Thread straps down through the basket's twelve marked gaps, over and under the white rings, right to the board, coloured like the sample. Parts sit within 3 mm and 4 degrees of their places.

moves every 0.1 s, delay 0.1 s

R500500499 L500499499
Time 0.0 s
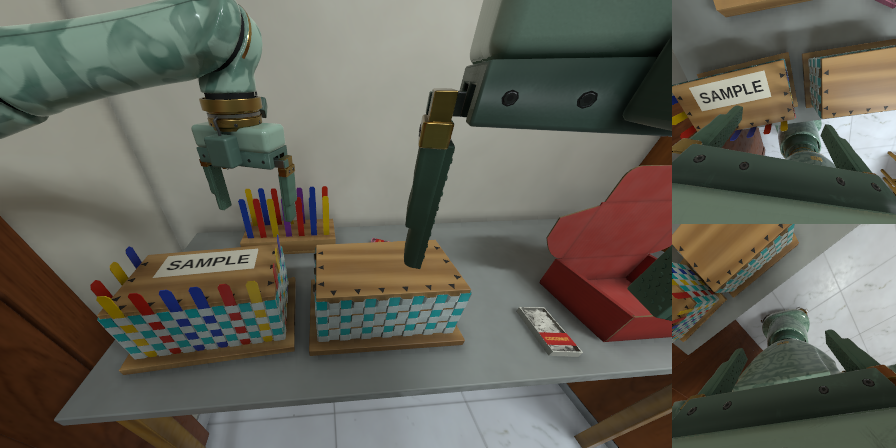C534 R527522275500600500596500470110e593489253 L469542329500600500595500470110e404505301

R500498499 L500497499
R500492498e499492496 L500492498e500489495
R499486498501500500500e498484492 L499486498e500480492
R499480497e497478490 L499479497501500500500e501475491
R499476497e496476490 L500475498e502473491
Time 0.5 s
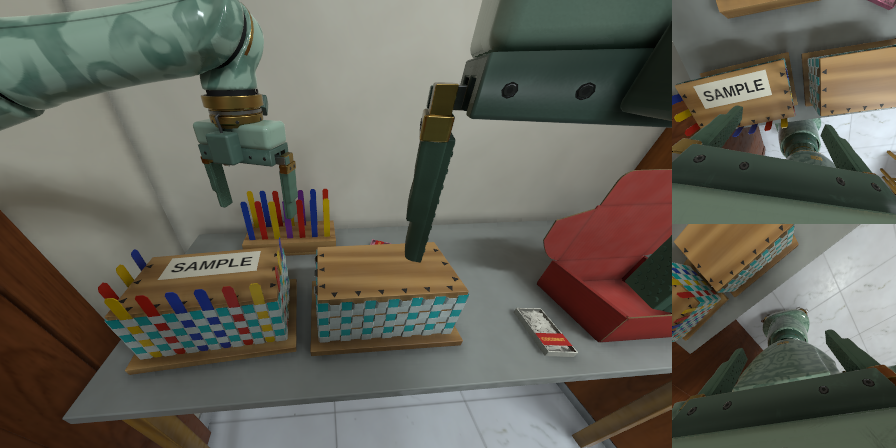C534 R528522277501600501596500471110e593488252 L470541331500600500595500470110e405502301

R500473499e495474489 L500473499e503472491
R500474500e495475490 L500474500e502474492
R500477499e496477491 L500477499e502476493
R500479499e497478492 L500479499e502477494
R500479500e497478493 L500480500e501478494
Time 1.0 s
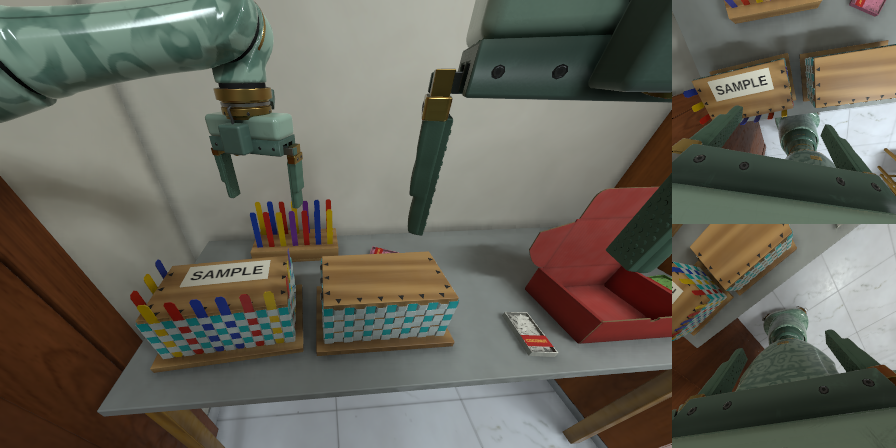C534 R530520282500600501596500470110e593487253 L471540336500600501595500470110e409500302

R500479500e497478493 L500479500e502477494
R500479500e497478493 L499479500e502478494
R500479500e497478493 L500479500e502479495
R500480500e497478494 L500480500e502479495
R500480500e497479494 L500479500e502478495
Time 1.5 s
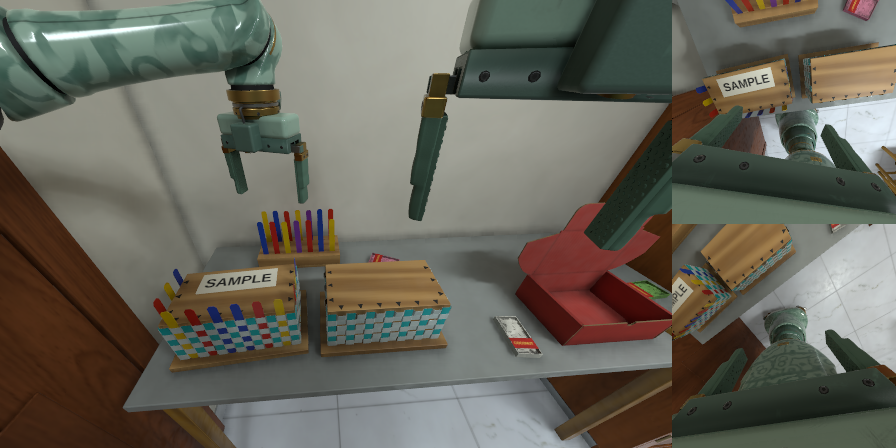C534 R531521287501600501596500470110e593487254 L473541342500600501595500470110e412500304

R500479500e497479494 L500480500e502479496
R500480500e497479495 L500480500e502479496
R500480500e497479495 L500481500e502479496
R500483501e498480496 L500483500e502480497
R500488501e499484498 L500488500e501484498
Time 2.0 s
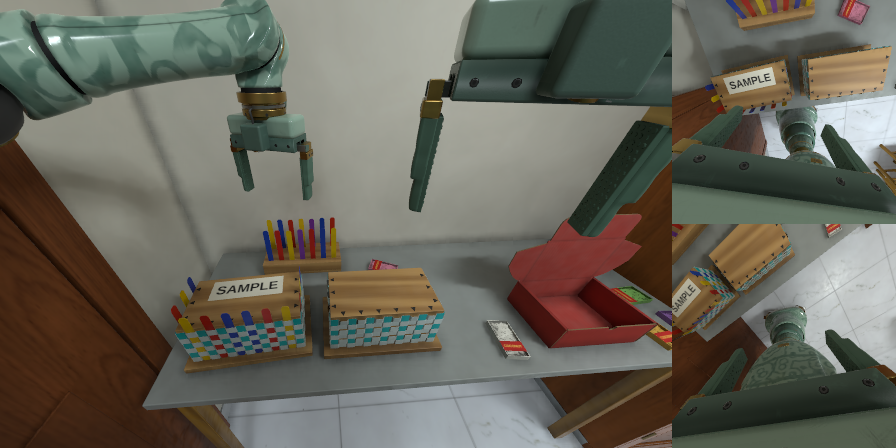C534 R533522292501600501596500470110e592487255 L474542346500600501595500470110e414500307

R501494500499500500500e500491499 L501494501
L501499501
hold
R500499500
L499498498500500500500
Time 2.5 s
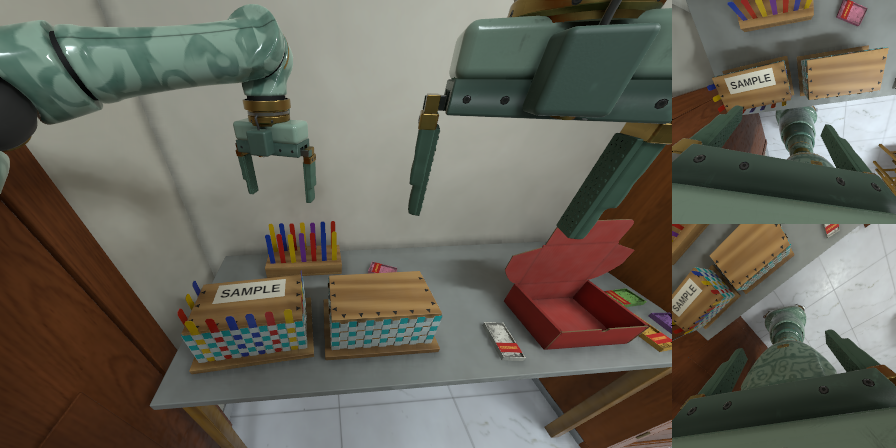C534 R533524293500600500596499470110e593487256 L475544348500600501595500470110e415501307

hold
B501500499
B505502495
B510503490
B514504486
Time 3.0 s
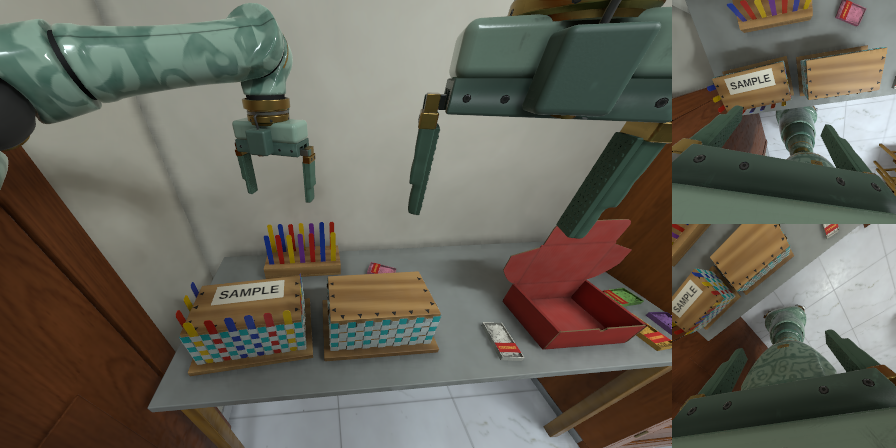C534 R533524293501600500596499470110e593488257 L475544347500600501595500470110e415501308

B518505483
B521507480
L500499500 B523507478
B524507476
B524507476
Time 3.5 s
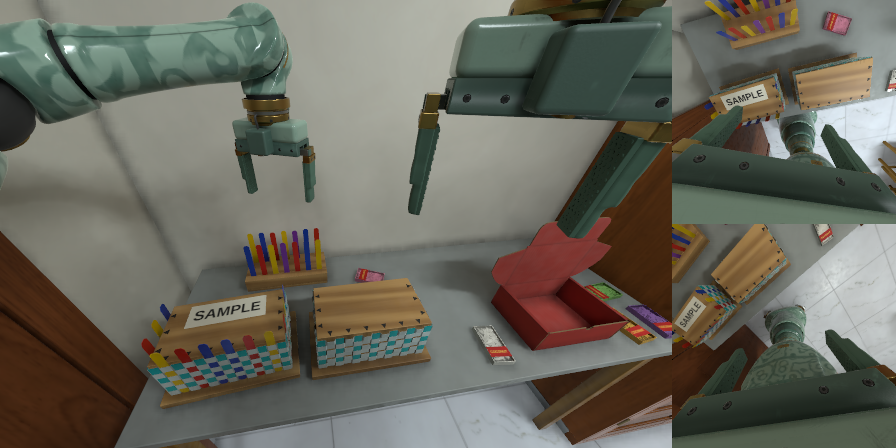C534 R533524293501600500596499470110e593487256 L475544347500600500595500470110e415501307

B524508476
B523507478
B521506480
B518505483
B514504486
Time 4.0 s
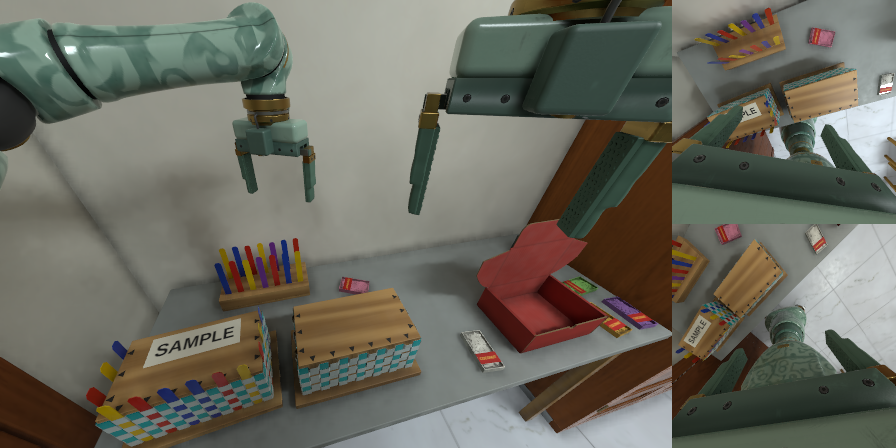C534 R533524293500600500596499470110e593487256 L475544347500600500595500470110e415501307

B510503490
R499499498 B505502495
hold
hold
hold
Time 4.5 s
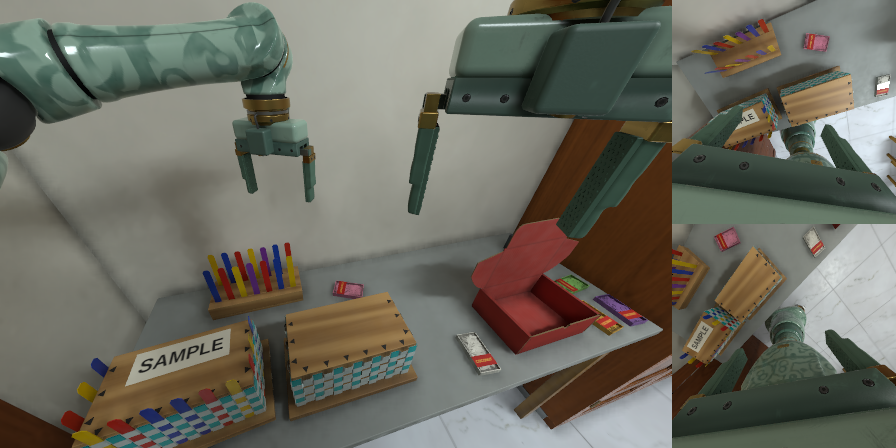C534 R533524293501600500596499470110e593487256 L475544347500600500595500470110e415501308

hold
hold
hold
hold
R506507497 L494507503500507500500
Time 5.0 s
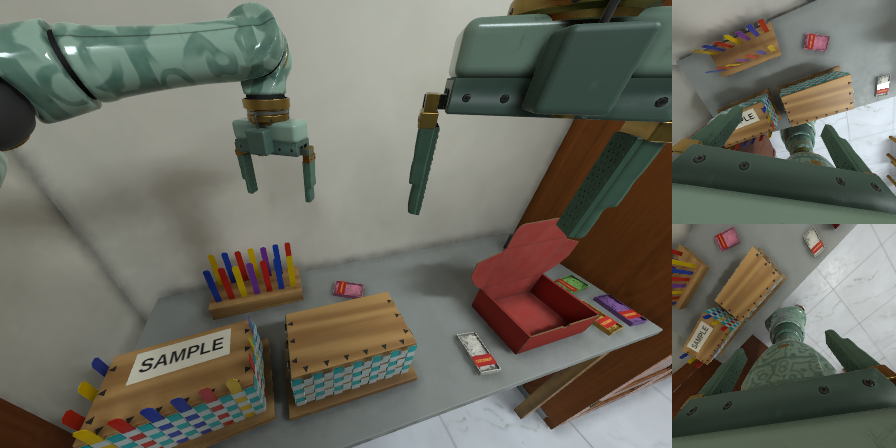C534 R533524293501600500596499470110e593487256 L475544347500600500595500470110e415501308

R514517496 L488515508500514500500
R523528495 L481523513500517500500
R530535492 L477528515500517500500
R533539490 L475530516500516500500
R533540490 L475530516500516500500
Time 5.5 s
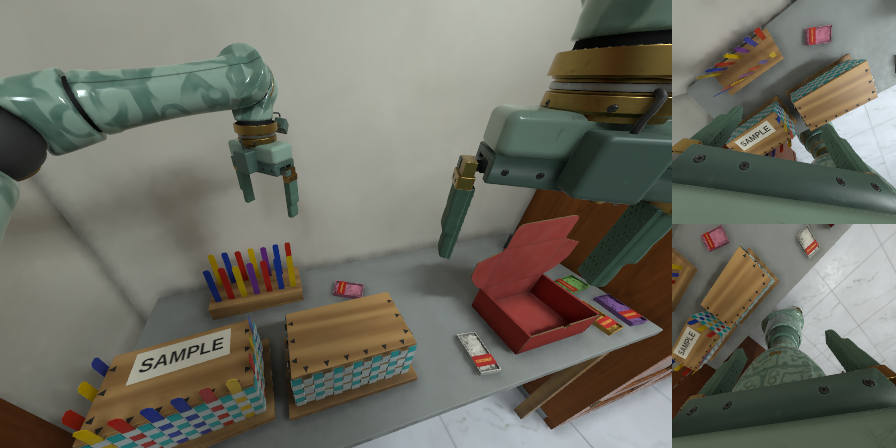C534 R546539290500600500596500471110e607497253 L465556354501600500583500444110e407512310

R533540491 L474531516500516500500
R533540491 L474531517500517500500
R533540491 L474530517500517501500
R533540491 L475530516501516501500
R533539491 L475531516501516500500
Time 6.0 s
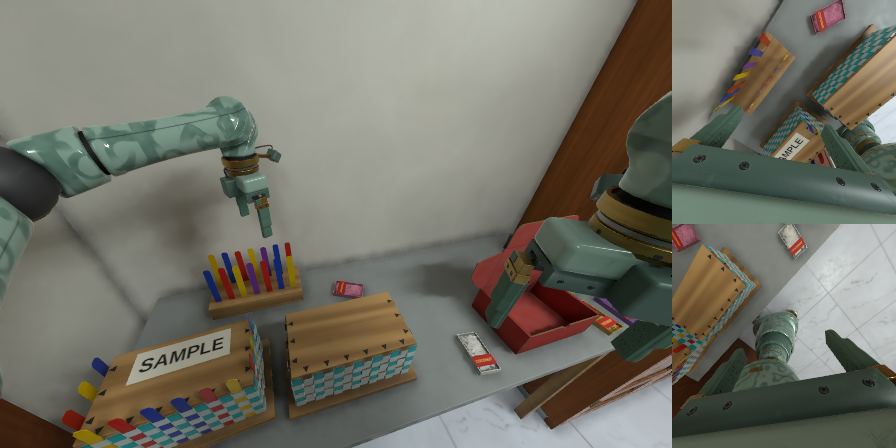C534 R564561286500600500596500471110e623512244 L451573364500600500562500421110e401526311

R532539491 L476532515500517500500
R532540491 L478533514500517500500
R533540491 L481535512500516500500
R533539491 L487533508501516500500
R531537491 L492529504501516500500
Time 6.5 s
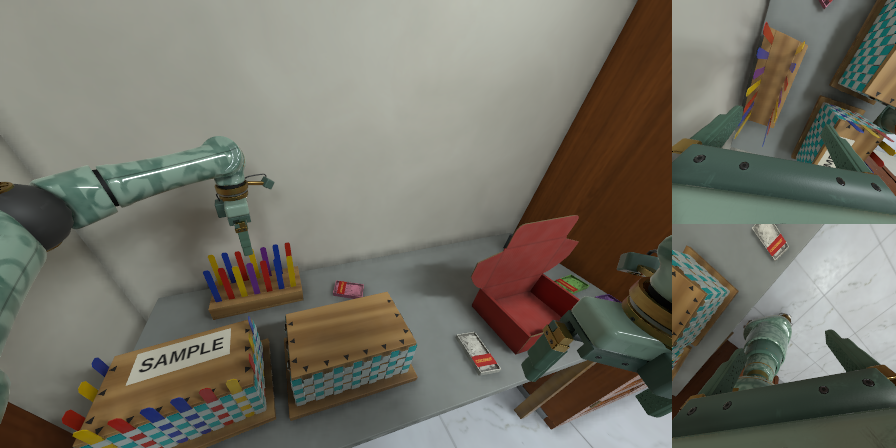C534 R582583281500600500596500471110e633526229 L440591371500600499535499406110e399537311

R525530492 L496520502500510500500
R518521495 L499511501
R509510498 L500505500
R503503499 L500502499
hold
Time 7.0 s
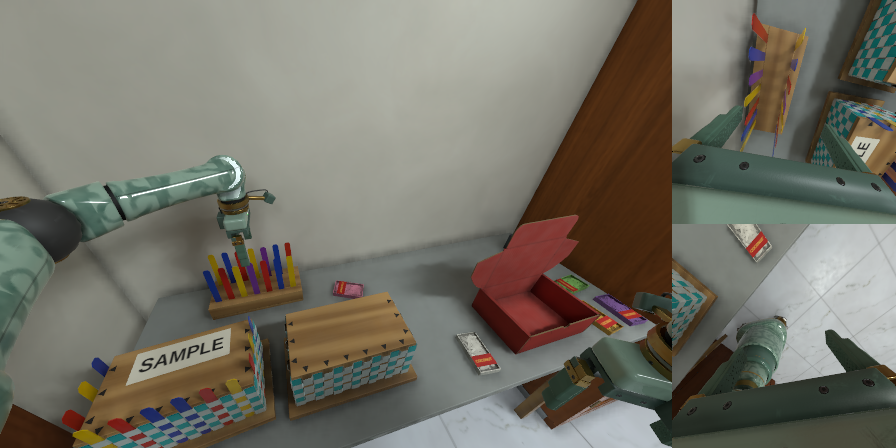C534 R590593279500600500596500471110e635532222 L439598371500600499526499403110e399540311

hold
hold
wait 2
R499498499
L500499499
R500499500
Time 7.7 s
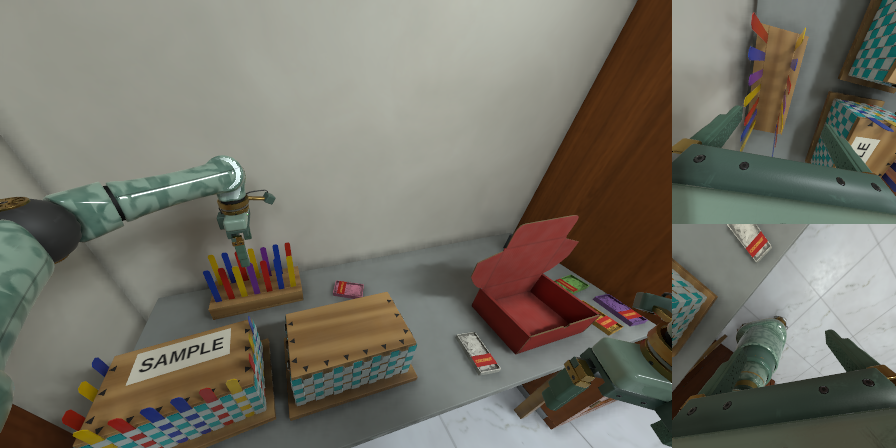C534 R590593279501600500596499471110e635531222 L439598371500600499526499404110e399540311

hold
hold
L500504499501500500460
L500509498501500500460
L501513497500500500460
L501514497500500500460
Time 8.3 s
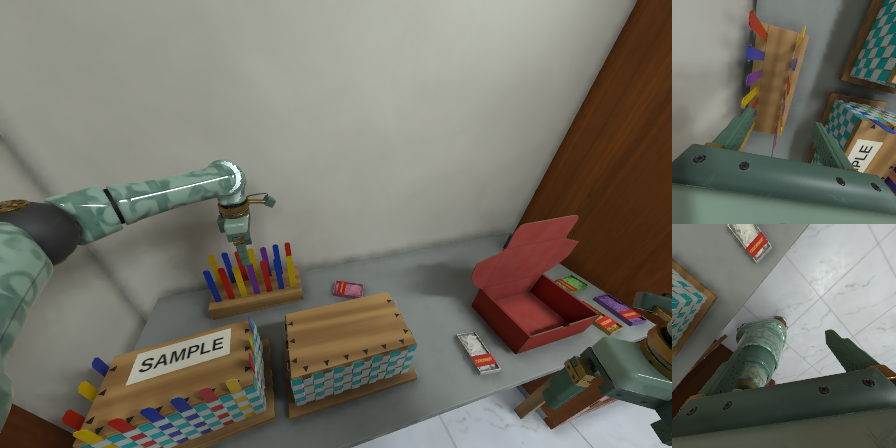C534 R590593279501600500596499471110e635531222 L440601371500600500526500404070e398542311

L501511498500500500460
L500508498500500500481
L500504499
hold
hold
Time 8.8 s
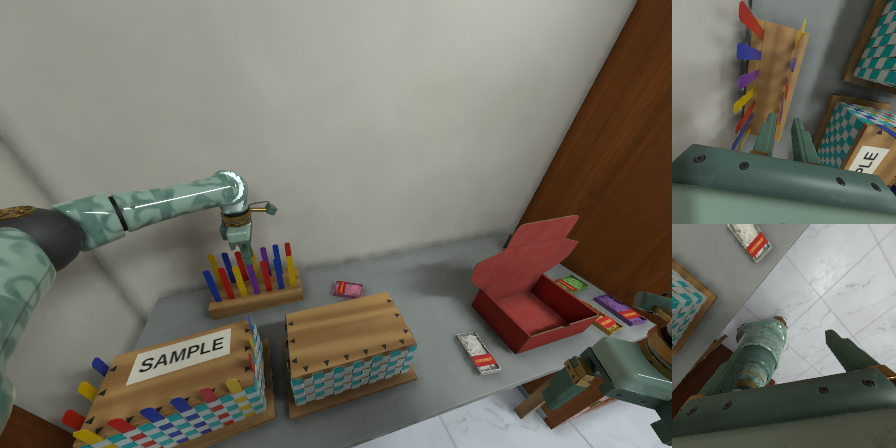C534 R590593279501600500596499471110e635531222 L440605370500600500526500404022e398543311

L499505500
L499513501
L499524501
L500532500
L500535499
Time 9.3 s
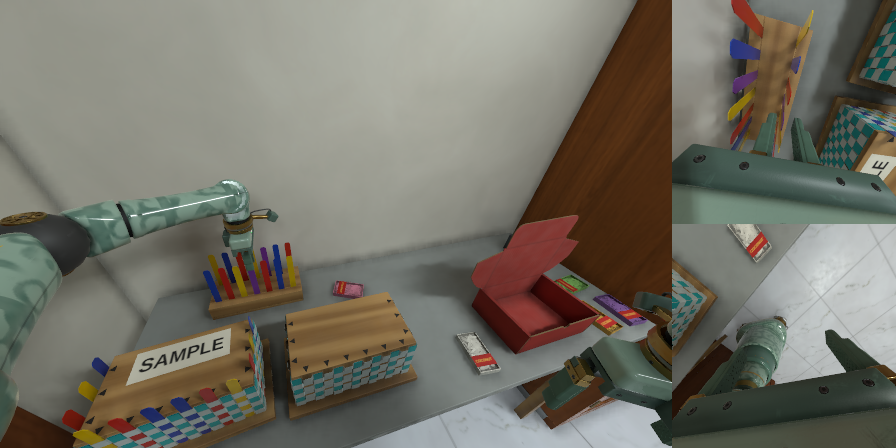C534 R590593279501600500596499471110e635531222 L440615370500600500526500404022e399547311

L500532499e505510502
L500523499
L500512500
L500505500
hold
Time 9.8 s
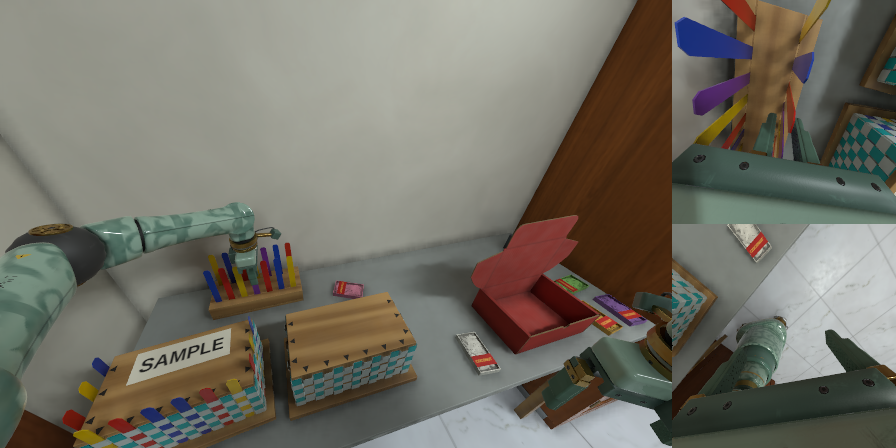C534 R590593279501600500596499471110e635531222 L440626371500600500526500404022e401551312

hold
L500499499500500500478
hold
hold
hold
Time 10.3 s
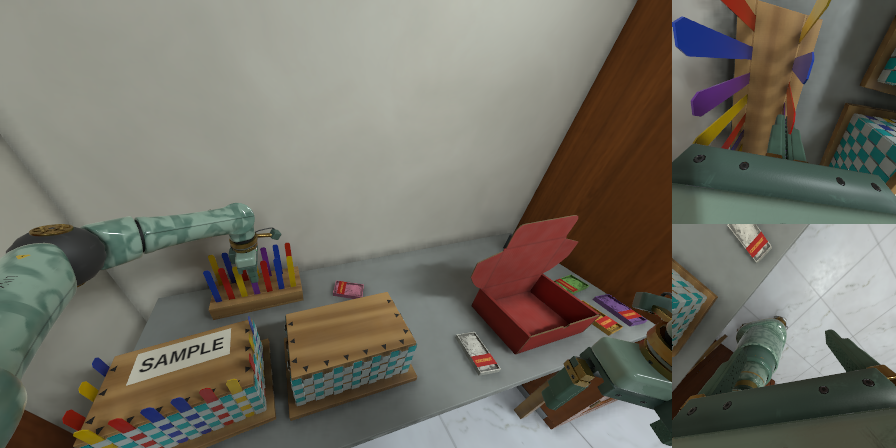C534 R590593279501600500596499471110e635531222 L440626370500600500526500404001e401551312

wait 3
L500500497
L501500495
L501500493
L502500492
L502500490
L503500490
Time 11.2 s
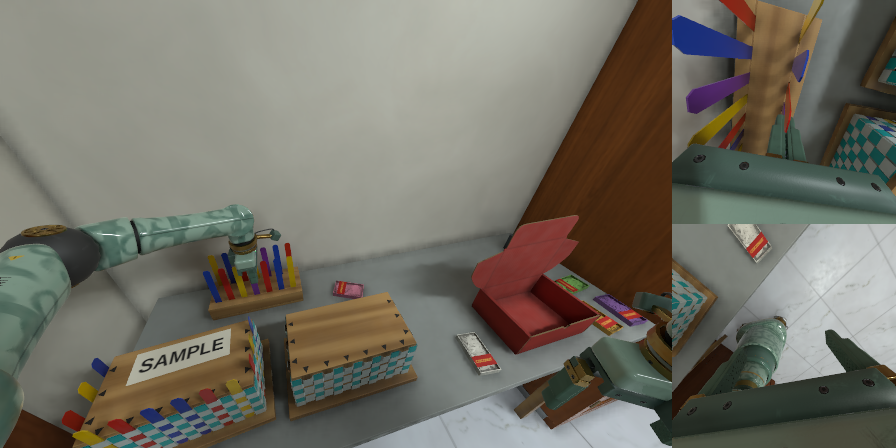C534 R590593279501600500596499471110e635531222 L440626369500600502527502404001e399551310

L503500490
L502500491
L502500491
L502500491
L502500491
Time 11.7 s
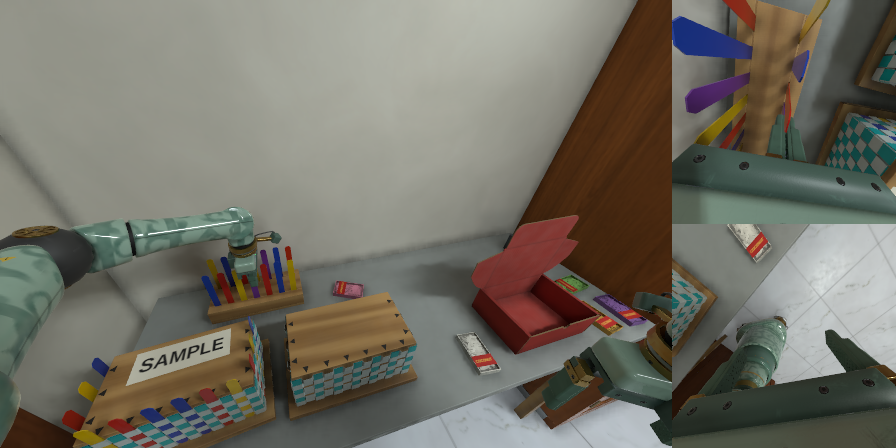C534 R590593279501600500596499471110e635531222 L441626366500600502527502404001e398551309

L503500491
L503500491
L502500492
L502500493
hold
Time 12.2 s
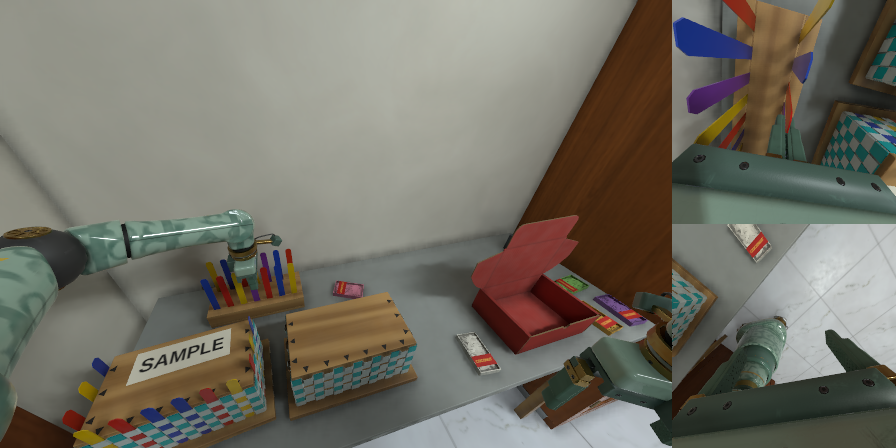C534 R590593279501600500596499471110e635531222 L442626363500600502526502404001e396550309

hold
hold
hold
L500499499500500500500
hold
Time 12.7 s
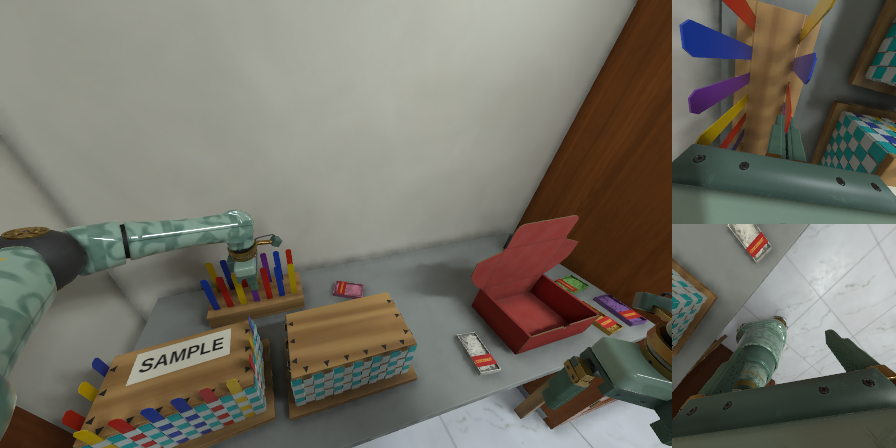C534 R590593279501600500596499471110e635531222 L442626363500600502526502404001e396550308

hold
hold
L500499499500500500500
hold
hold
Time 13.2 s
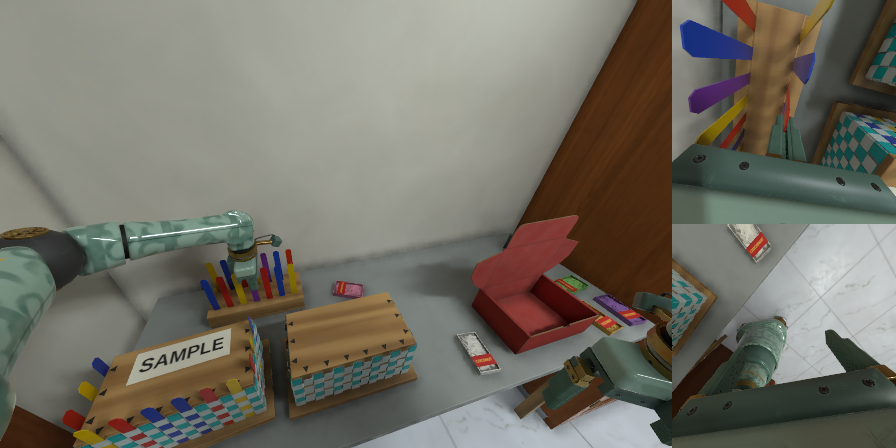C534 R590593279501600500596499471110e635531222 L442626363499600503526503404001e396550308

hold
hold
L500500500500500500521
hold
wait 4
L500489497496500499500
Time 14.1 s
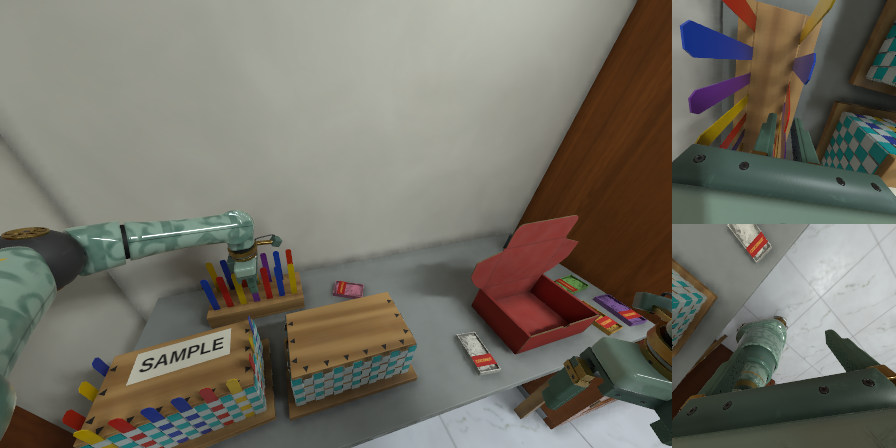C534 R590593279501600500596499471110e635531223 L442626363499600503526503404022e396550309

L501477495494500499500
L501462498496500499500
L500452500
L501447502
L504447503
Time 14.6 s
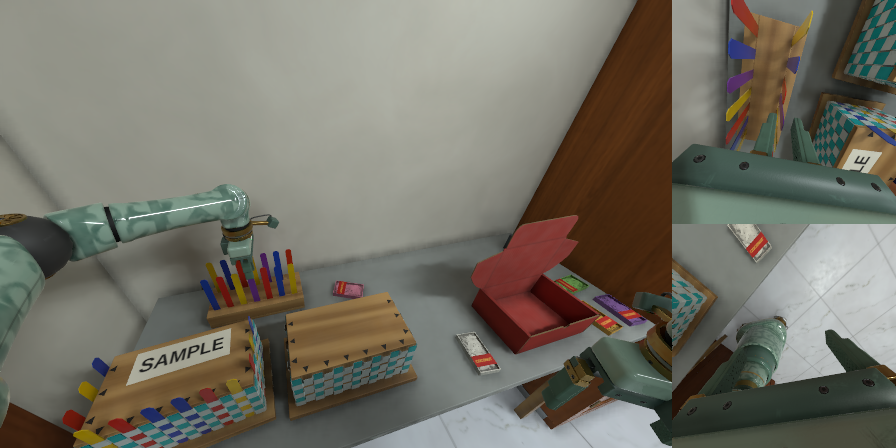C534 R590593279501600500596499471110e635531223 L442605363501600497526497404022e395543308

L514452506
L525460509
L538475512
L545491514
L543511513
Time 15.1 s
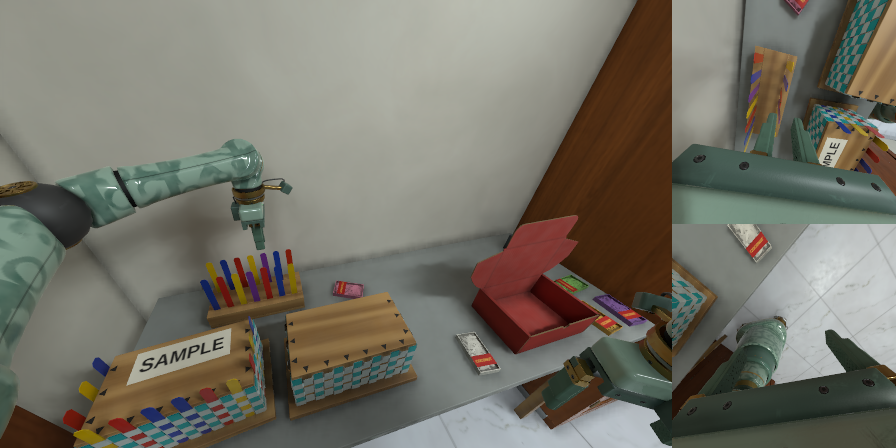C534 R590593279501600500596499471110e635531223 L457588368501600497526497404022e407535316

L536526510e531509514
L523536506
L512537502
L504529500
L500516499
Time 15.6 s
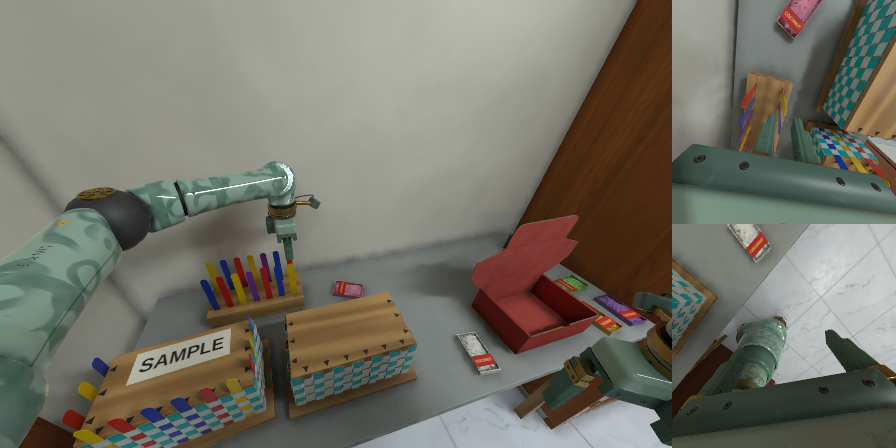C534 R590593279501600500596499471110e635531222 L469604371501600497526497404022e418542321

L499507499
L500503499
L500501500
hold
hold
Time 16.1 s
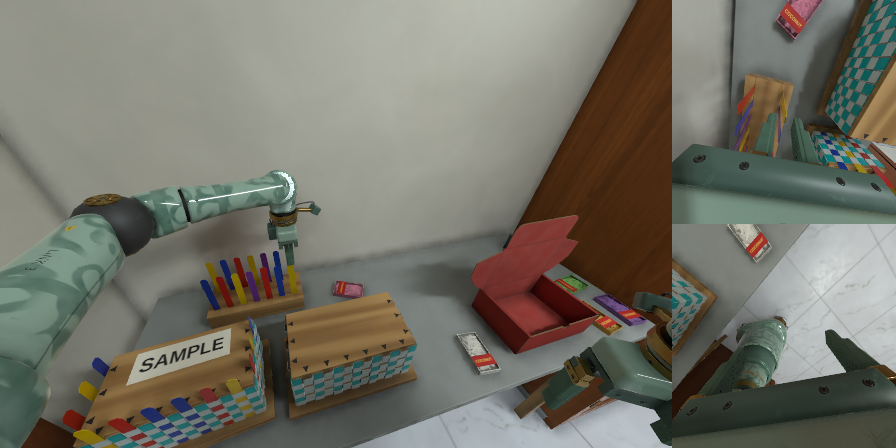C534 R590593279501600500596499471110e635531222 L469606371501600497526497404022e418544321

hold
L500506499501501500500
L500513500503502500500
L500517500
L500517499
L500514499
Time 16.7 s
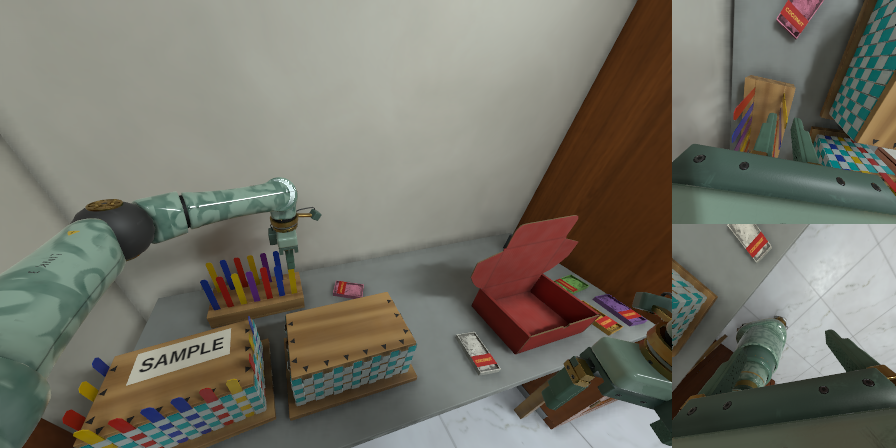C534 R590593279501600500596499471110e635531222 L469612371501600500525499403022e417547320

L500508500
L500503500
hold
hold
L500500499501500501478
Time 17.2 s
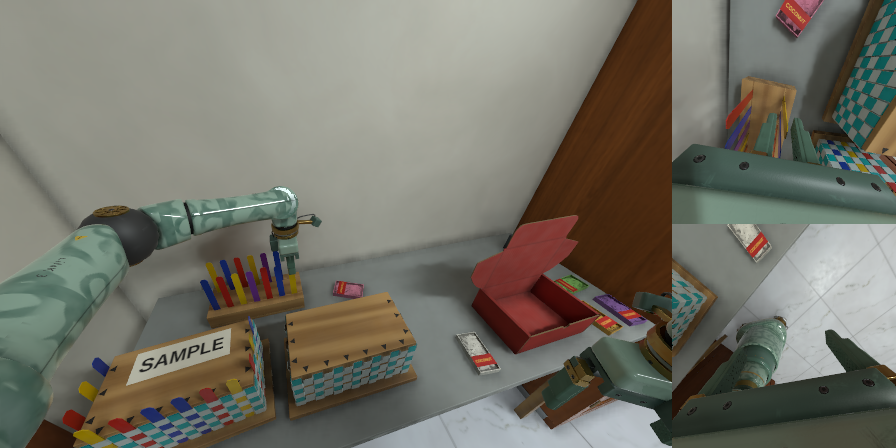C534 R590593279501600500596499471110e635531222 L469615371501600500525499403022e418548320

hold
L500499500500500500500
hold
hold
hold
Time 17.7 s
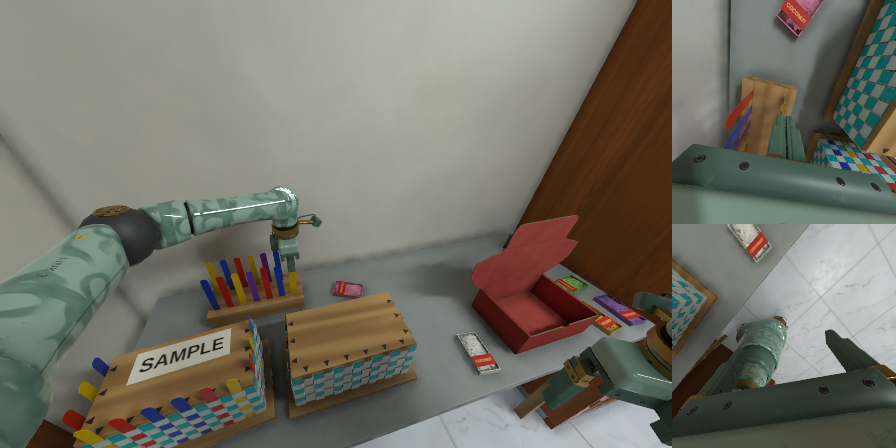C534 R590593279501600500596499471110e635531222 L469615371500600500525500403000e418548320

L500488499
L500475499
L500463499500497500500
L501456499500493500500
L506457497500488500500
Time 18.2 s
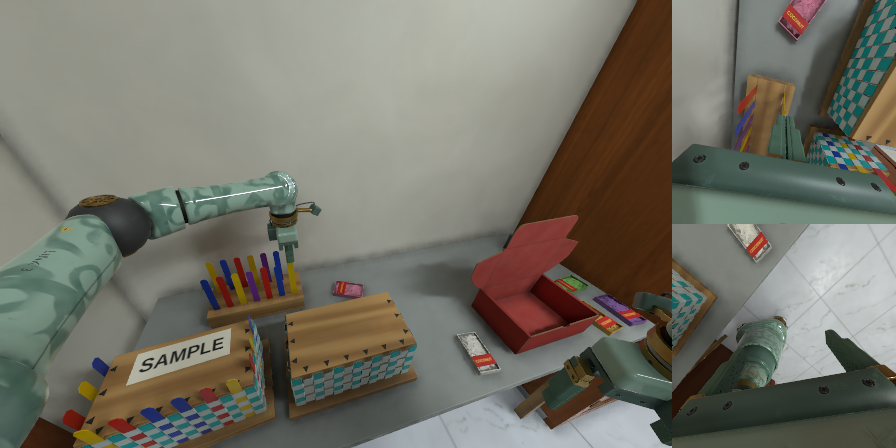C534 R590593279501600500596499471110e635531222 L469601371500600500529500404000e416541320

L511462495500484500500
L517467491500482500500e508476501
L523472488500482500500e513476502
L528477486499482500500
L531482485499481500500
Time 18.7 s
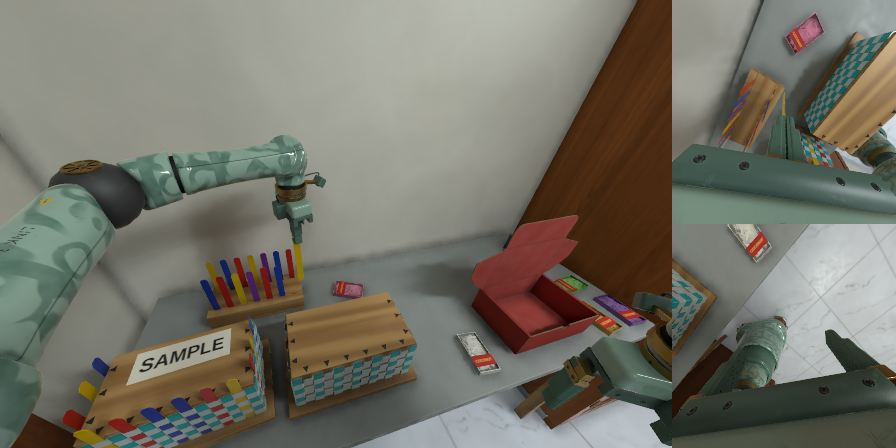C534 R590593279501600500596499471110e635532223 L479584366500600500558500419000e422529321

L532485484500481500500
L533486484500482500500
L533485484500482500500
L533486484500481500500
L533487483500481499500
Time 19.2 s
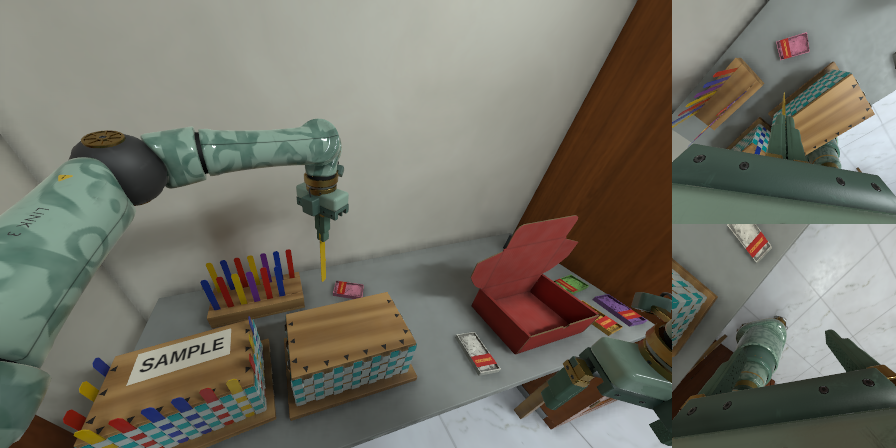C534 R590593279501600500596499471110e635532223 L497577357500600500583500444000e434521322

L533489483500482499500
L534490483500482500500
L535492483500482500500
L535494483500482499500
L534496483500482499500
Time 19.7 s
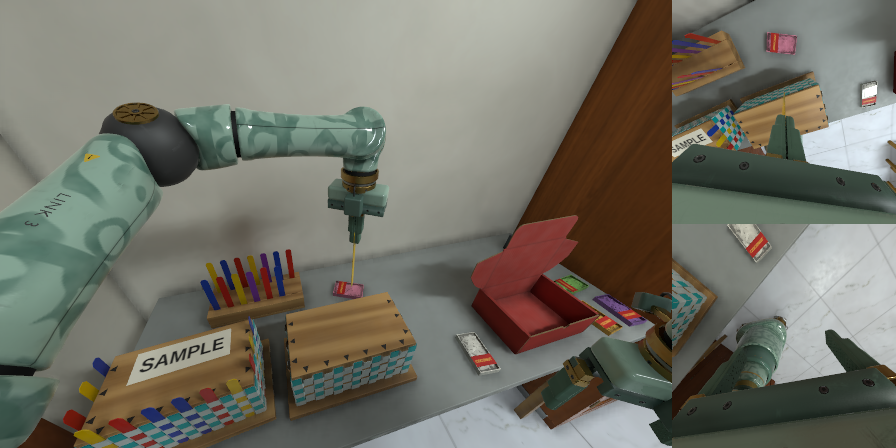C534 R590593279501600500596499471110e635531223 L515572348500600500597500475000e448514320

L534497483500482500500
L535498483500481500500
L535500483500481500500
L534502483501482499500
L531506484501482499500e526505493
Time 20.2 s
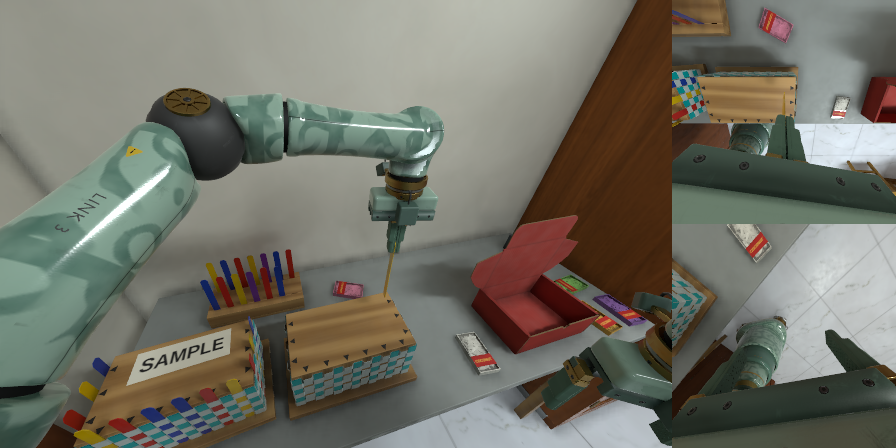C534 R590593279501600500596499471110e635531223 L534572339500600500600500509000e466511315

L525511487500483500500e521512496
L514514493500490500500e512514501
L505513498e502513504
L499509500e498508504
L499506500500500499500
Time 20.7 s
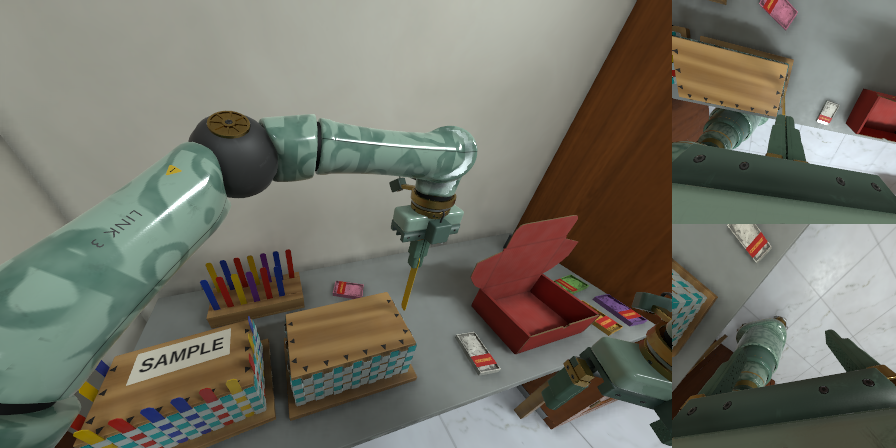C534 R590593279501600500596499471110e635531222 L541578336500600500597500525000e472517315

hold
hold
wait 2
L499500499
L498503499
L498505499
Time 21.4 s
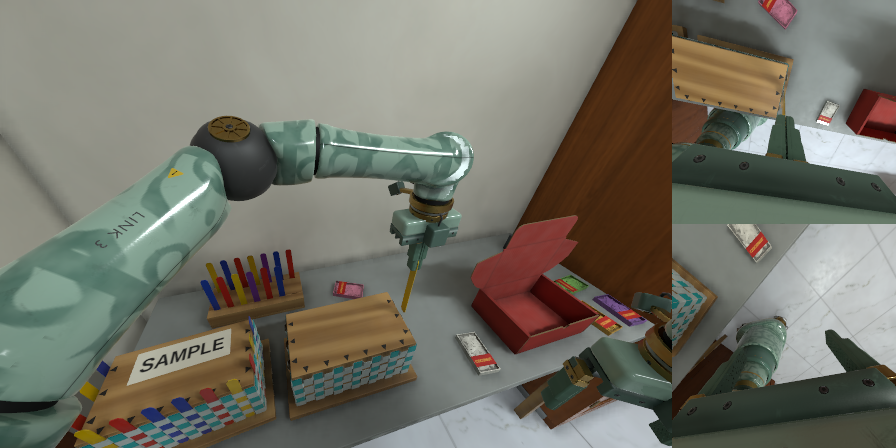C534 R590593279501600500596499471110e635532223 L541579336501600500597499525000e471517316

L498505499
L499505499
L499505499
L499505499
L499505500
